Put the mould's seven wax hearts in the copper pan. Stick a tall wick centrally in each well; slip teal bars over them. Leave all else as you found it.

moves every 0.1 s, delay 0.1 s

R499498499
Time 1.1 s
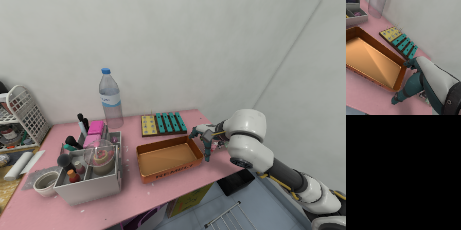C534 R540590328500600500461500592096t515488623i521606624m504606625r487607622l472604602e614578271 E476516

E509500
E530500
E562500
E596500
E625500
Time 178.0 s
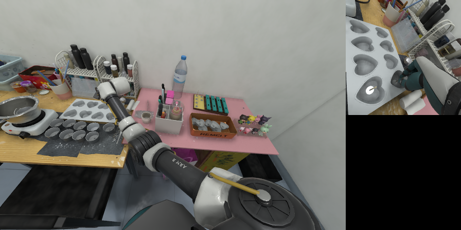C545 R429628384498600506430494571000t515539624i516553626m506544571r490541562l478540556e490595298 E462536

hold
hold
R500498499
R500497499
R500496499
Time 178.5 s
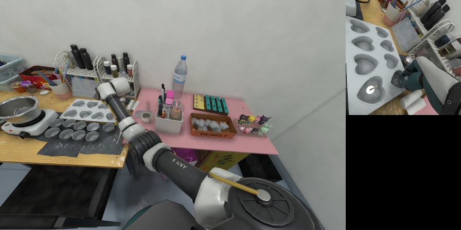C545 R429628384498600506430494571000t515539624i516553626m506544571r490541562l478540556e490596298 E462536

hold
hold
hold
Rt501501500i500498500
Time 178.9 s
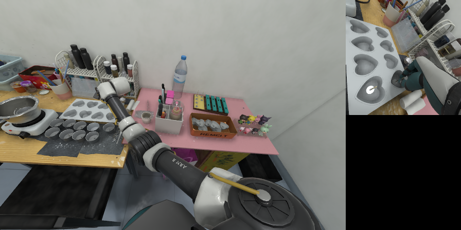C545 R429628384498600506430494571000t515539624i516553626m506544571r490541562l478540556e490595298 E462536

R500497499t499500500i500499500
Rt500498500i500502500
R500496499t500496500i500504500
R501491498t500492500i498512500m500500501r500500501l500500501
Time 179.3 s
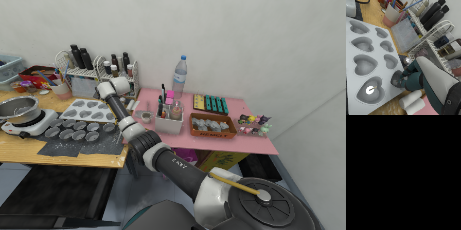C545 R429627384498600506430494571000t514537624i516554626m506544571r490541562l478540556e490595298 E462536

R501485498t500495500i499508499m500500502r500500502l500500502
R500481498i499504499m500500502l500499502
R501479498m500500502r500500502l500500501
R509474494l501500501
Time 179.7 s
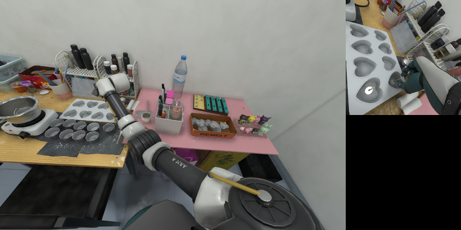C545 R429622384498600506430494571006t514532624i515562625m506544573r490541564l478539558e489594299 E462536

R518467491501499501500m500500501r500499501l501500501
R530464486r500499501
R538462484501499502500
R545464484501499502500
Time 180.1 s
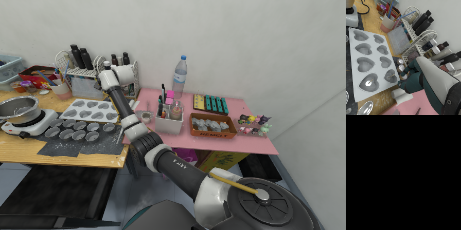C545 R438610380496600508430492571006t515532624i515562625m506544574r490540566l479539559e491597298 E462536

R548467486501498501500
R550470488500498501500
R552471491500498501500
R554474496499498501500
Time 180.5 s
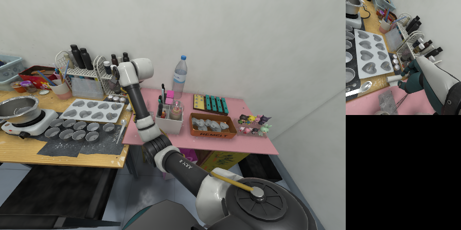C545 R457597375493599509429489569006t515532624i515562625m506544574r490540566l479539559e500604300 E462536

R555478500499497500500
R557481505498497500500
R557485508498497500500
R557488512498497500500
